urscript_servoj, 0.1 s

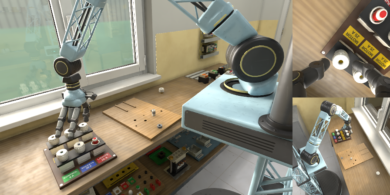R joints -26 45 1 101 -1 35 -89, 667 303 102, 0 0 -100, -44 90 0, 48, tips 0 -37 175, 30 124 157, 0 34 178, -30 124 157. Torso joints 551. Camera -50 644 544, 60 -69 -41, -77 -64 -5
servoj([-0.4549, 0.7831, 0.0100, 1.7573, -0.0105, 0.6023, -1.5544])
rq_move(175)
set_thumb([0.000, -0.037, 0.175])
set_index([0.030, 0.124, 0.157])
set_middle([0.000, 0.034, 0.178])
set_ring([-0.030, 0.124, 0.157])
set_torso([0.551])

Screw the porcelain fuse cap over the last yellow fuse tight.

servoj([-0.3752, 0.7935, 0.1141, 1.7560, -0.1300, 0.6051, -1.8635])
set_index([0.030, 0.124, 0.158])
